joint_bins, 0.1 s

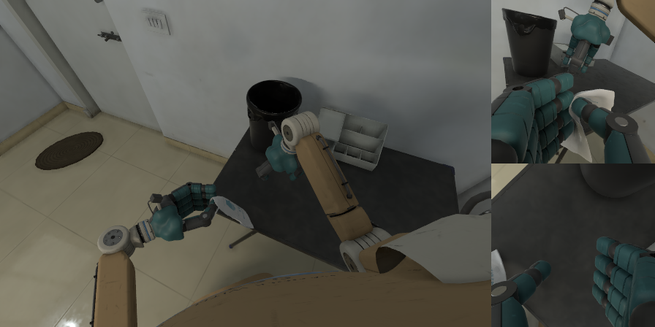R joints 6 12 108 13 -102 91, 456 -287 850, 20 1 -98, 8 -100 0, 69, tips 0 -49 180, 43 46 184, 14 46 184, -14 46 184, -43 46 184. L joints -4 -3 88 78 -78 7, 402 -30 884, 21 -96 -17, -95 -24 21, 0, tips 0 11 180, 43 -10 183, 14 -10 184, -14 -10 184, -43 -10 183. Torso joints 609. Camera 86 -27 1498, 55 -20 -81, -35 -94 0

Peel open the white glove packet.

128 128 128 128 128 128 114 128 128 128 128 128 128 128 128 128 128 128 128 128 128 128 128 128 129 128 128 138 0 128 128 128 128 128 128 128 128 128 128 128 128 128 128 128 128
